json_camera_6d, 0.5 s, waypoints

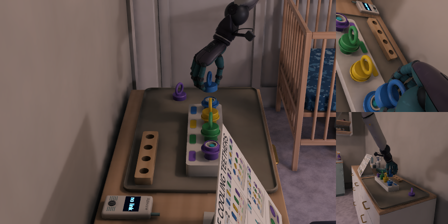R 133 -90 1588, 4 87 49, -86 28 -44, 42, tips 15 18 124, 21 76 125, 4 75 126, -12 68 122, -28 70 110. Base. Camera 839, -4 -87 -48
{"arm": {"position": [0.133, -0.090, 1.588], "rotation": [0.517, 0.398, -0.758, -0.855, 0.279, -0.437], "gripper": 0.042, "thumb": [0.015, 0.018, 0.124], "index": [0.021, 0.076, 0.125], "middle": [0.004, 0.075, 0.126], "ring": [-0.012, 0.068, 0.122], "little": [-0.028, 0.070, 0.110]}, "base": [0.000, 0.000, 0.000]}

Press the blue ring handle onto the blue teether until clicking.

{"arm": {"position": [0.139, -0.072, 1.605], "rotation": [0.615, 0.359, -0.702, -0.788, 0.324, -0.524], "gripper": 0.027, "thumb": [0.018, 0.057, 0.110], "index": [0.020, 0.051, 0.118], "middle": [0.005, 0.059, 0.121], "ring": [-0.012, 0.068, 0.122], "little": [-0.028, 0.070, 0.110]}, "base": [0.000, 0.000, 0.000]}
